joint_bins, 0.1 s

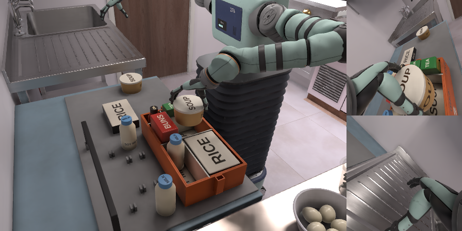R joints 87 112 -85 112 101 -54 46, 461 -458 250, 0 1 -100, 100 -9 0, 81, tips 13 -22 96, 18 101 97, 3 101 98. L joints 42 98 -45 124 108 -40 1, 424 292 168, 4 -4 -100, -71 71 -6, 81, tips 12 14 101, 18 -96 100, 3 -96 101. Torso joints 250. Base. Camera 780 924 649, -34 -73 -59, -91 42 0

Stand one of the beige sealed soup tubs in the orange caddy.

128 128 128 128 128 128 128 255 128 128 128 128 128 128 128 128 128 127 127 127 128 126 129 128 255 128 128 128 128 128 128 128 128 128 128 128 128 128
